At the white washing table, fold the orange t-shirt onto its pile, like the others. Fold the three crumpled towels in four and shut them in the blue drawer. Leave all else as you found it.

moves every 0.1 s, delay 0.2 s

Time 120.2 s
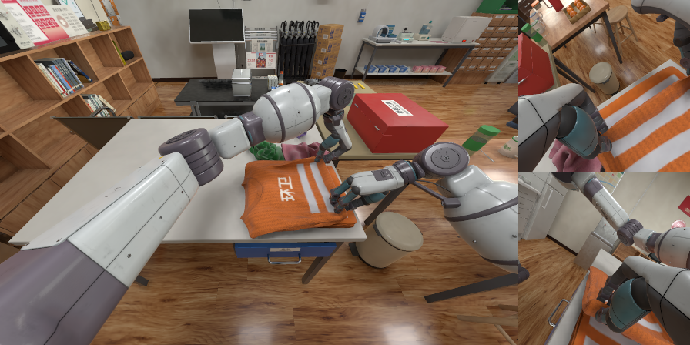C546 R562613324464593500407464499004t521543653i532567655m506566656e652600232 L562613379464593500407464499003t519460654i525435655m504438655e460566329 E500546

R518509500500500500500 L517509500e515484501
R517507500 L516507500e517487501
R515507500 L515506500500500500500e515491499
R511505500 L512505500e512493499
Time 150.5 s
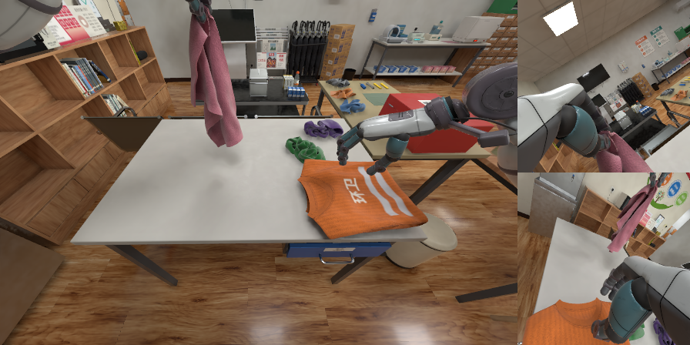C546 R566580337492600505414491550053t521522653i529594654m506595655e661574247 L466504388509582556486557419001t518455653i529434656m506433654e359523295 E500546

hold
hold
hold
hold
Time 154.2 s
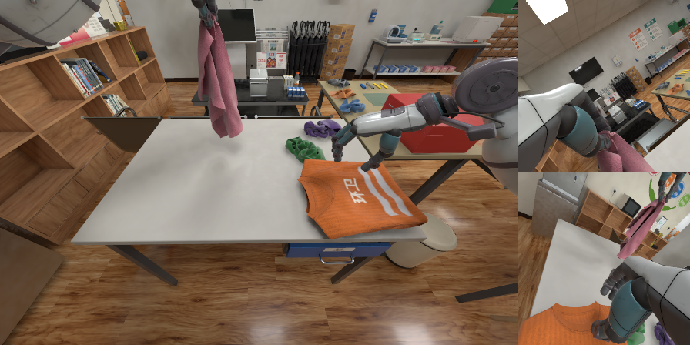C546 R563579340492600504412491548053t521522653i529594654m506595655e658577253 L465509410509587548483549415001t518455654i529434656m506433654e367524303 E500546

R491498507 L497515521497501500500e507501506
R490498509500498500500 L497518522497501501500
R489498511500498500500 L497521521497502501500
R488498512500498499500 L496525520496502501500
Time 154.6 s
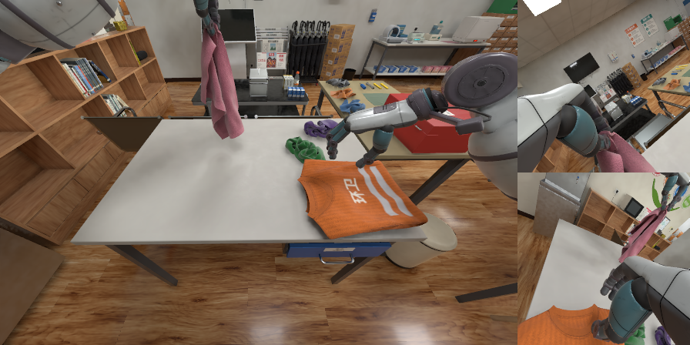C546 R560578343493600504411492546053t521522653i529594654m506595655e655579258 L464515419510589544481545413001t518455654i529434656m506433654e371526306 E500546

R488498512500498499500 L496527517496502501500
R488498512500498499500 L496525512496502501500
R490499511500498500500 L496523505497502501500
R491499510500498500500 L496521499498502500500
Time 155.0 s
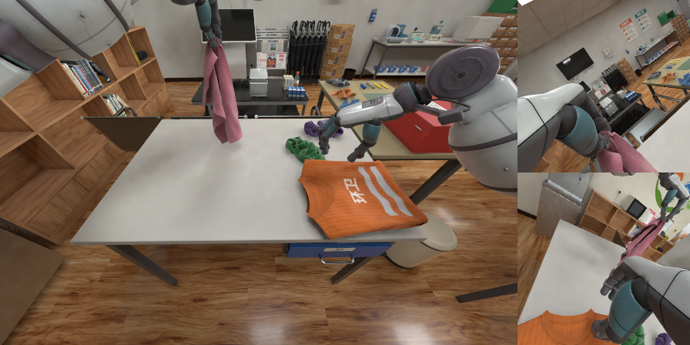C546 R555577348494600503410493543053t521522653i529594654m506595655e651581266 L462525426509592538478539411001t518455654i529435656m506433654e373529308 E500546

R491499510500498500500 L496520494499502500500e490506493
R491499509500498499500 L496520491499502500500e489507492
R492501509 L496520487499502501500e488509490
R493499510500499499500 L496520484499502500500e487510489
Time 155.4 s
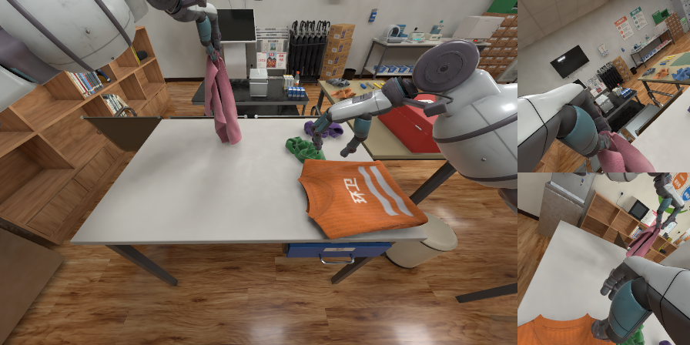C546 R551577352494600503409493540053t521522653i529594654m506595655e646582273 L461534425510593535475537410001t518456654i529435656m506433654e372532307 E500546

R493500510 L497519480499502500500
R492502509500498499500 L496522477498502500500
R493499510 L496518476498502501500
R493499509500499500500 L495519475498502501500
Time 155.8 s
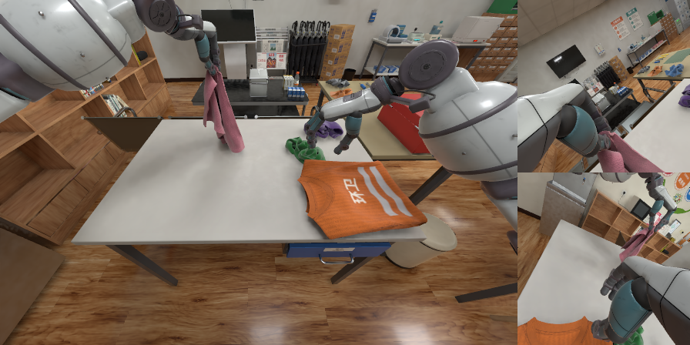C546 R548578356495600502408495539053t521522653i529594654m506595655e642583278 L459543418510593534472536411001t518456654i529435656m506433654e366537303 E500546

R493500509500499500500 L496519474498503500500
R494500510500498499500 L496518473
R493499510500498499500 L497519472498502500500e484505483
R493500510 L497519473498502501500e483503482
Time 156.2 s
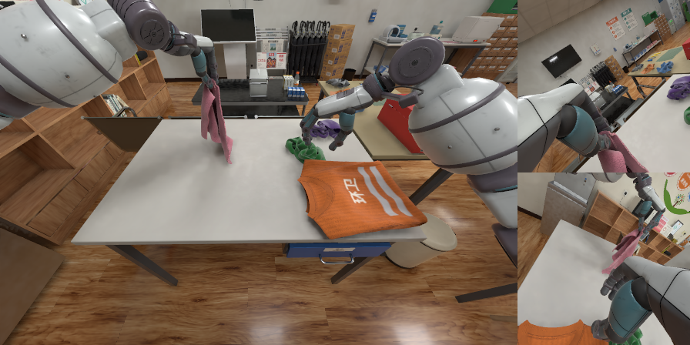C546 R545578360495600502407495537053t521522653i529594654m506595655e639584283 L458550408511594532469534411001t518456654i529435656m506433654e360541297 E500546

R493501510500499499500 L496518473498502501500
R493499511500498499500 L496517474499502500500
R492499511 L496517475499503500500
R492500511500499500500 L496520477498503500500
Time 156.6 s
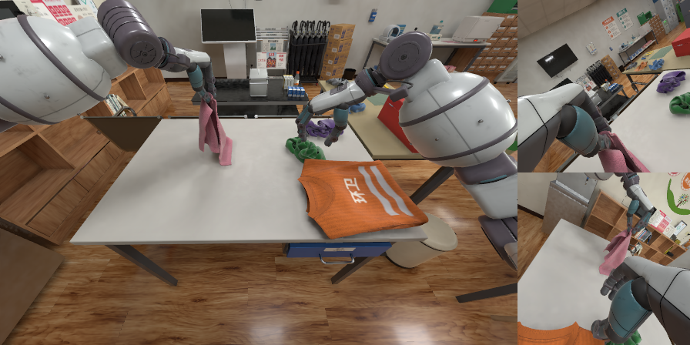C546 R543577364497600502406496535053t521522653i529594654m506595655e635583287 L456557397511595530467532411001t519456654i529435656m506433654e353542290 E500546

R492500512500498500500 L497519478498503500500
R493501512500498499500 L497519479498503500500
R492501513500498499500 L497518478499503500500
R492501513500498499500 L496518478499503501500e488501482
